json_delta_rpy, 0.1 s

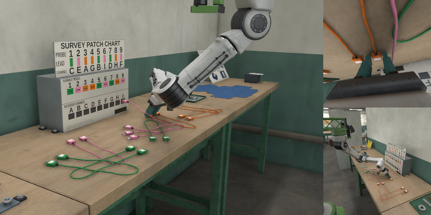R 847 -141 20, 56 -11 -82, 19 98 0, 34. Base. Camera -16 1195 449, 50 -83 -24, -86 -52 2

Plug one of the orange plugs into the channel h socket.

{"arm": {"grip": 0.00}}
